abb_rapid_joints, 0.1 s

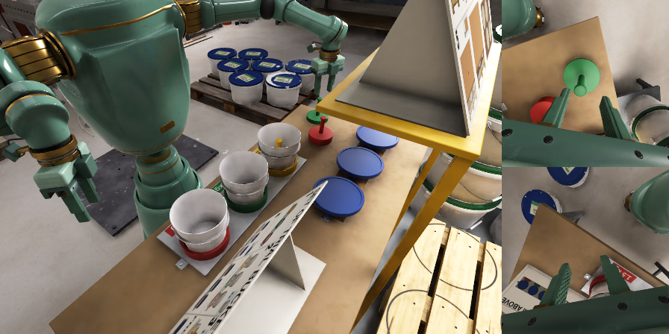R joints 116 80 -106 131 122 -110 40, 371 -360 1017, 9 -9 -99, -71 69 -13, 46. L joints 96 68 -97 82 120 -98 13, 491 486 948, -1 0 -100, 50 87 0, 46. Torso joints 327. Base. Camera 856 -422 1432, -46 57 -68, 80 60 -4
T_ROB_R: MoveAbsJ [116.2,80.1,-106.5,131.0,121.6,-109.8,39.9], vmax, fine, tool0;
T_ROB_R: g_MoveTo 46.0;
T_ROB_L: MoveAbsJ [95.6,68.5,-96.7,81.6,120.5,-98.4,13.4], vmax, fine, tool0;
T_ROB_L: g_MoveTo 46.1;
Set_torso [326.7];
Set_base [0.0,0.0,0.0];

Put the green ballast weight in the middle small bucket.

T_ROB_L: MoveAbsJ [94.7,68.4,-96.8,82.1,119.7,-97.2,13.5], vmax, fine, tool0;
Set_base [0.1,0.2,0.0];
